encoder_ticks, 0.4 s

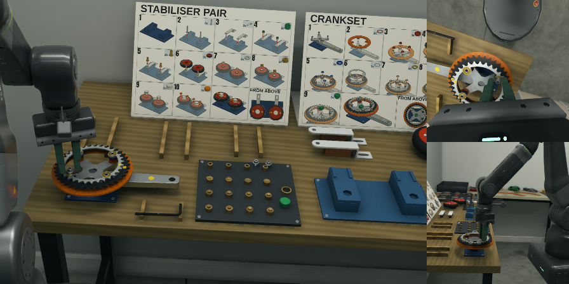R joints -1 27 111 0 42 165, 414 -58 80, 0 0 -100, -28 96 0, 19. Torso joints 478. Base. Camera -441 -231 737, 81 -11 -57, -10 -99 5
2034,2354,3316,2048,2523,3928,19,478,0,0,2048

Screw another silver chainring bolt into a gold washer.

2036,2353,3317,2049,2521,3532,19,478,0,0,2048
